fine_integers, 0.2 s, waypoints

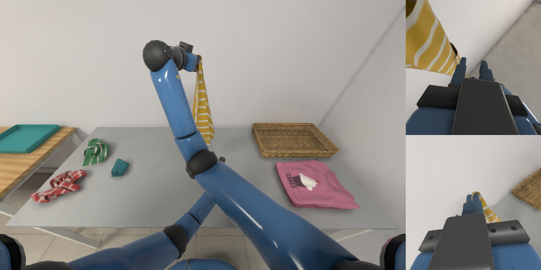R 705 27 1465, 89 -39 -23, -44 -87 -24, 2. L 597 31 1096, 63 59 51, -77 55 31, 32. Base. Head 0 42. Camera 114 0 1601, 74 0 -67, 0 -100 0
70532,2700,146453,22580,-7718,18856,201,59717,3051,109599,-2085,10637,10174,3175,0,0,0,-4,7338

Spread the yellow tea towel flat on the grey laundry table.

70517,2712,146468,22568,-7727,18862,0,60691,3070,109894,-1501,10169,11487,3175,-2,13,2,-4,7358
